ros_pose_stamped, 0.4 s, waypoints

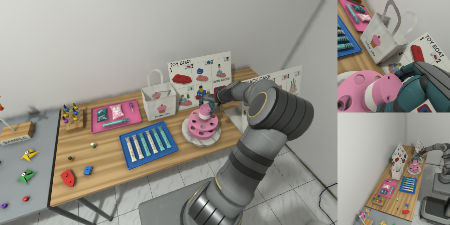R 474 -224 180, 0 0 -100, 96 27 0, 51, tips 13 7 105, 17 71 105, 3 70 105. Base. Camera 14 132 776, 63 -22 -75, -33 -94 0
pose: {position: {x: 0.4744, y: -0.2238, z: 0.1795}, orientation: {x: -0.603, y: -0.798, z: 0.000, w: 0.000}}
gripper: {position: 0.0510}
thumb: {thumb_x: 0.0125, thumb_y: 0.0072, thumb_z: 0.1046}
index: {index_x: 0.0174, index_y: 0.0713, index_z: 0.1053}
middle: {middle_x: 0.0034, middle_y: 0.0703, middle_z: 0.1053}
base: {forward: 0.0000, left: 0.0000, turn_left: 0.000}

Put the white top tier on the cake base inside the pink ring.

pose: {position: {x: 0.4746, y: -0.2239, z: 0.1672}, orientation: {x: -0.603, y: -0.798, z: 0.000, w: 0.001}}
gripper: {position: 0.0361}
thumb: {thumb_x: 0.0135, thumb_y: 0.0285, thumb_z: 0.1016}
index: {index_x: 0.0165, index_y: 0.0564, index_z: 0.1035}
middle: {middle_x: 0.0033, middle_y: 0.0627, middle_z: 0.1042}
base: {forward: 0.0000, left: 0.0001, turn_left: 0.000}
